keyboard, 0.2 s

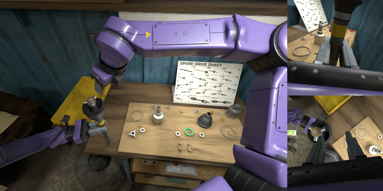R -135 291 341, -39 86 31, 58 -4 82, 46. L -186 521 320, 97 -1 25, 25 0 -97, 25. Base. Head -23 45. Camera 713, 0 71 71, 100 0 0

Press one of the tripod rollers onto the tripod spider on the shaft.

R> d44 f24 w23 i1 q11 j2 L> x10
